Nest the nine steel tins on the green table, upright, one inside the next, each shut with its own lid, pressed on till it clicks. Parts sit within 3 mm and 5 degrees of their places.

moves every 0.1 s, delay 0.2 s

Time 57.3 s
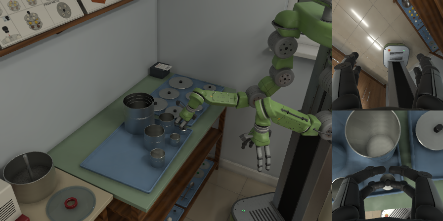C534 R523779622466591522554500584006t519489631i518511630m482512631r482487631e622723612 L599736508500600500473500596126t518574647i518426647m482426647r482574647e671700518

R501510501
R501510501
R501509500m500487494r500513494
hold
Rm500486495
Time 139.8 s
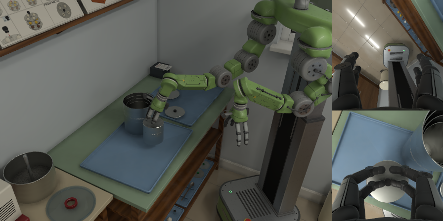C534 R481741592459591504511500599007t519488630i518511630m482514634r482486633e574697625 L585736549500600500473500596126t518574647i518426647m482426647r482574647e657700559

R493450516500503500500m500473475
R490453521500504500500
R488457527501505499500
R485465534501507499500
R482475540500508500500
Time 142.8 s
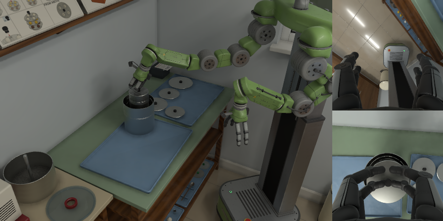C534 R459728637463591517540499591007t519488630i518511630m482515633r482486632e558686640 L585736549500600500473500596126t518574647i518426647m482426647r482574647e657700559

R501533499500500500500
R501533499
R501530499
R502522500
R502514500
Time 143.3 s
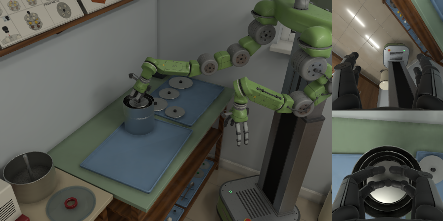C534 R459748637464592518541498591007t519488630i518511630m482515633r482486632e558691640 L585736549500600500473500596126t518574647i518426647m482426647r482574647e657700559

R502507500
R502502499
hold
R502497500
hold
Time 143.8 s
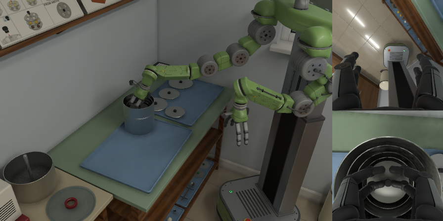C534 R459755637463591518540499591007t519488630i518511630m482515633r482486632e558692640 L585736549500600500473500596126t518574647i518426647m482426647r482574647e657700559

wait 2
R502498500
R502499500
R502501499
R502502499
hold
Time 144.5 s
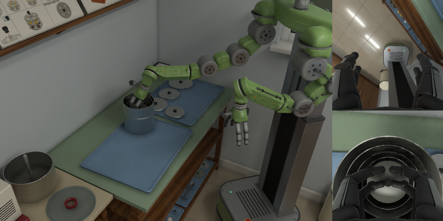C534 R459755637463591518540499591007t519488630i518511630m482515633r482486632e558692640 L585736549500600500473500596126t518574647i518426647m482426647r482574647e657700559

hold
R502500500
hold
Rt500502500i500498500m500482488r500518488
R502500500500501500500t500504500i500495500m500493496r500507496
Rt500504500m500496497r500504497
Rt500504500i500495500m500497498r500503498
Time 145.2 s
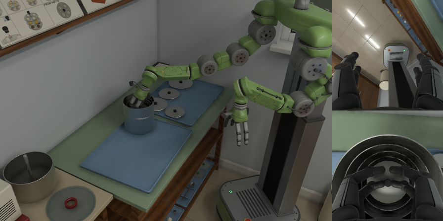C534 R459756637463591517541499591005t519490630i518510630m482515632r482486632e558692640 L585736549500600500473500596126t518574647i518426647m482426647r482574647e657700559

Rt500503500m500498498
R502499500t500499500i500499500r500502499
Rt500500498i500497497m500495497r500505497
Ri500497497
Rt500497500i500502499m500498498r500502498
R502498500499501500500t500490502i500510501m500503499r500496499
Rt500487501i500515501m500507499r500492499
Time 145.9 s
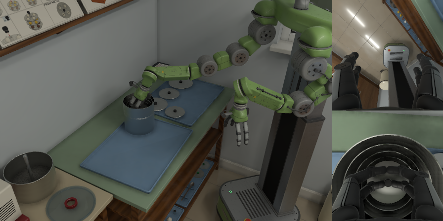C534 R459756637464591518541499591000t519491630i518506629m482515631r482486631e558692640 L585736549500600500473500596126t518574647i518426647m482426647r482574647e657700559

Rt500489501i500513501m500507500r500492500
Rt500495500
Ri500504500
Rt500500499
hold
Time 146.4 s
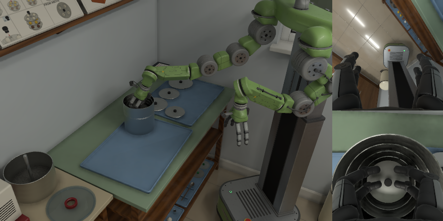C534 R459756637464592517542499591028t519478631i518522631m482522631r482478631e558692640 L585736549500600500473500596126t518574647i518426647m482426647r482574647e657700559

hold
R502498500
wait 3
R502493500t500499500
R502485500
R502472500
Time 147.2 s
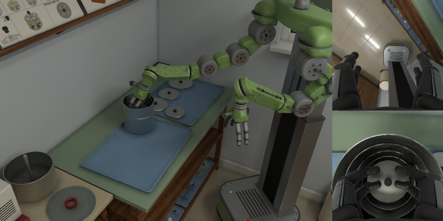C534 R459755637464592517542499591028t519478630i518522631m482522631r482478631e558692640 L585736549500600500473500596126t518574647i518426647m482426647r482574647e657700559

R502463501
R506463503500501500500
R511470507501502500500
R519481514501503500500
R527492520500504500500
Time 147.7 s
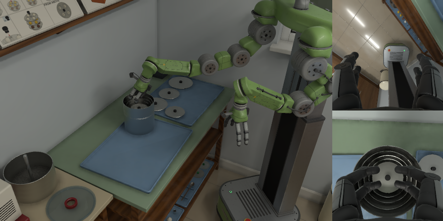C534 R461740637463591518543500590029t519477630i518522631m482522631r482478631e560691641 L585736549500600500473500596126t518574647i518426647m482426647r482574647e657700559

R537502527500505499500
R545508534500507499500
R550516537500508500500
R551523536500507499500
R548532533501507499500
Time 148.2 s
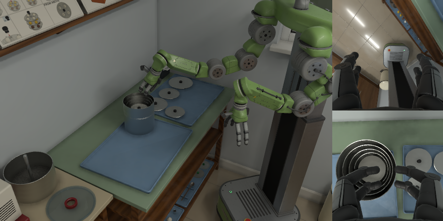C534 R479738651464591520551501586029t519477630i518522631m482522631r482478631e578705648 L585736549500600500473500596126t518574647i518426647m482426647r482574647e657700559

R544540531501507499500
R540547527500506499500
R536549524500505499500
R532550521501504500500
R528548517501504500500
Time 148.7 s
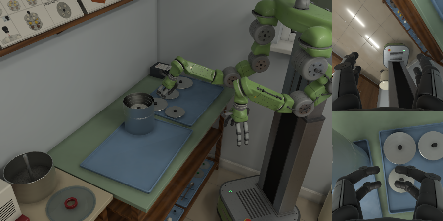C534 R503759668467591524560501580029t519477630i518522631m482522631r482478631e601719654 L585736549500600500473500596126t518574647i518426647m482426647r482574647e657700559

R519542511
R511534506500501500500
R505523502
R502514501
R501507500
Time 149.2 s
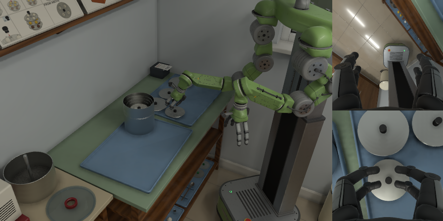C534 R513782675469591526564500577029t519477630i518522631m482522631r482478631e610725654 L585736549500600500473500596126t518574647i518426647m482426647r482574647e657700559

R501504500
hold
hold
hold
R501500500t500506500i500494500m500494500r500506500
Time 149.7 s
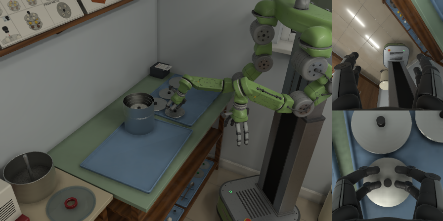C534 R513785675469591526564500577029t519477630i518522631m482522631r482478631e610725654 L585736549500600500473500596126t518574647i518426647m482426647r482574647e657700559

R501500500500501501500t500511500i500489500m500489500r500510500
Rt500503499i500495498m500495498r500505498
R501499500500500500500t500498500i500499500m500499500r500501500
Rt500501500i500497500m500499500r500501500
Rt500503501m500501501r500499501
Rt500504500
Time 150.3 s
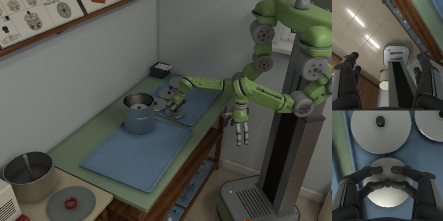C534 R513785675468591526564500576017t519482630i518515630m482516630r482484630e610725654 L585736549500600500473500596126t518574647i518426647m482426647r482574647e657700559

Rt500502499i500497498m500496498r500505498
R501498500t500506496i500490494m500488494r500513494
R501495500t500502500i500500501m500496500r500504500
R500485499t500502500i500497499m500493497r500506497
R499474498500499500500t500503498i500494497m500488493r500512493
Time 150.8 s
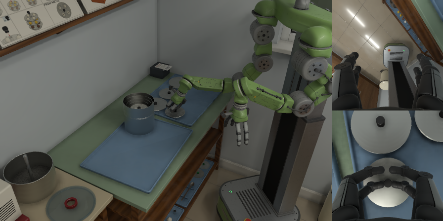C534 R513785675469591526564500576002t519489628i518507627m482515631r482485631e610725654 L585736549500600500473500596126t518574647i518426647m482426647r482574647e657700559

R494460496t500505497i500491495m500487492r500513492
R488449492500498500500t500502499i500496498m500489494r500511494
R479442486500497500500t500497503i500508504m500496499r500504499
R473441482500496499500
R470442480500496499500m500495499r500505499
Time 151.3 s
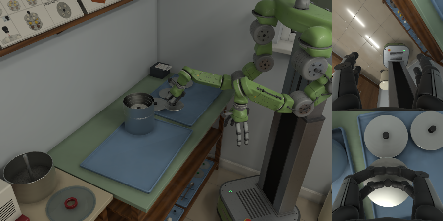C534 R509766672467591526562500578000t519491628i518504627m482515631r482485631e604720654 L585736549500600500473500596126t518574647i518426647m482426647r482574647e657700559

R467444477500495500500m500494499
R462452473500494500500i500501501m500494498r500506498
R456462469500494500500m500493497r500507497
R452473465500493500500r500507496
R450483463499492500500m500493496r500508496
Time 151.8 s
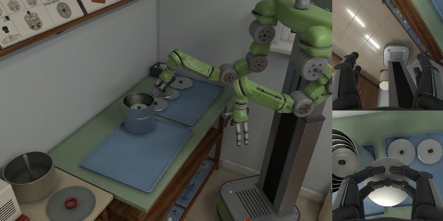C534 R490737660466591523555500584008t519488630i518512630m482514633r482485633e581705650 L585736549500600500473500596126t518574647i518426647m482426647r482574647e657700559

R453489465499492501500m500492495r500508495
R459493468500493502500r500509495
R469501475500494502500m500491495r500509494
R479509483499496501500m500490494r500510494
R489513490499497501500
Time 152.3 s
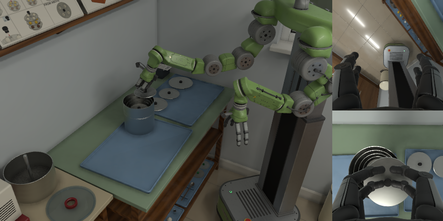C534 R464731641464591519544499590008t519488630i518512631m482515632r482485632e561689642 L585736549500600500473500596126t518574647i518426647m482426647r482574647e657700559

R495512496r500511493
R499508499m500489493
Rm500488493r500512493
Rm500488492r500512493
Rm500487492r500513493
